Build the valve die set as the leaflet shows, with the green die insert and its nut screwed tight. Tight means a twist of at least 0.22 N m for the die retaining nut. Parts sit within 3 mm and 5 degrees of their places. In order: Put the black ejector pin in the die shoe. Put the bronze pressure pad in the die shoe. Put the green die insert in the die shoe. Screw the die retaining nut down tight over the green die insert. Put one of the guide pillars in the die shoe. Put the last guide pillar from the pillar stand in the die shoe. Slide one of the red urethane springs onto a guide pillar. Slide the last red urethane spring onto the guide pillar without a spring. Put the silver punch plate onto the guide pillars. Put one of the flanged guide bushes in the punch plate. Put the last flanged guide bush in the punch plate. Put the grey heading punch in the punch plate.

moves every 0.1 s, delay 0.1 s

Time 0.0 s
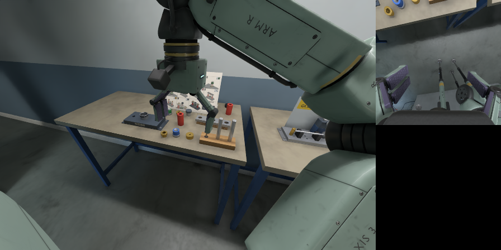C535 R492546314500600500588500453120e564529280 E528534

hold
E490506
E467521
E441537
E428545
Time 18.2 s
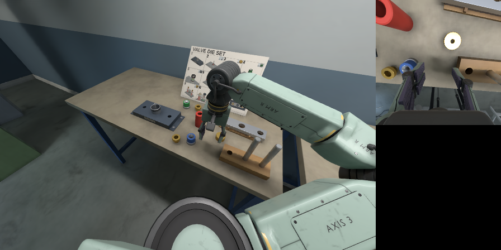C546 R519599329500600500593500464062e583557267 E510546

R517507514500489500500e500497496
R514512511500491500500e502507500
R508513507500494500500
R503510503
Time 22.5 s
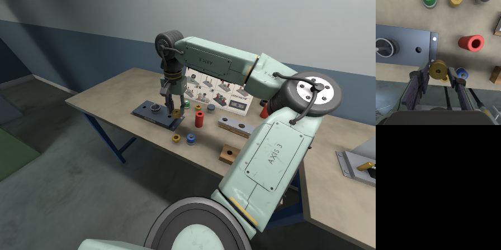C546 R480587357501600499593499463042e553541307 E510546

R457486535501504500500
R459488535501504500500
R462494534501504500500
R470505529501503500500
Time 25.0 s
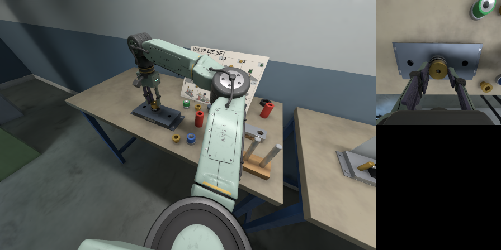C546 R452594380500600500589500454042e523547326 E510546

R500505500
R500505500
R500506500
R501505500
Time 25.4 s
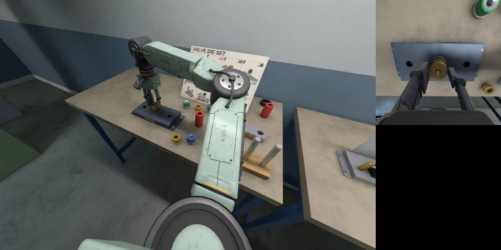C546 R452596380500600500589500454042e523548326 E510546

R501505500
R501503500
R500501500500501500500
hold
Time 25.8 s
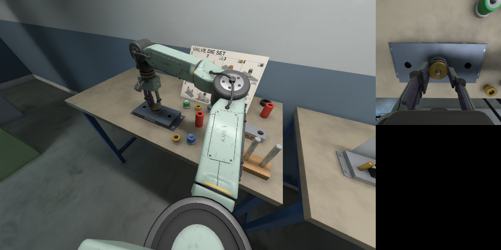C546 R452598380500600500589500454042e524549326 E510546

hold
R501500500500500500519
hold
hold
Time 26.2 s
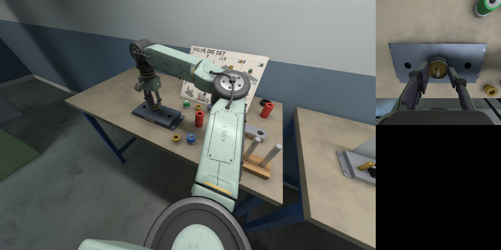C546 R452598380500600500589500454047e524549326 E510546

hold
hold
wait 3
R500492500
R501484501500500500494
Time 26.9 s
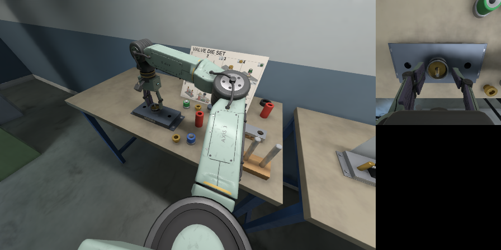C546 R452598380500600500589500454062e524549326 E510546

R508478504
R518480508
R532487515
R543497521
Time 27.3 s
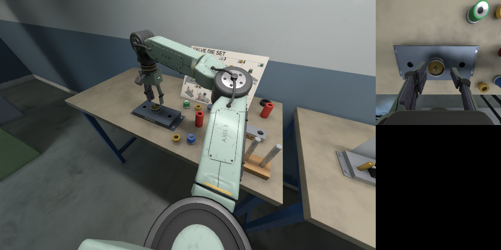C546 R456590382500600500589500454056e524546325 E510546

R547505524
R549509524
R548512523
R544514521
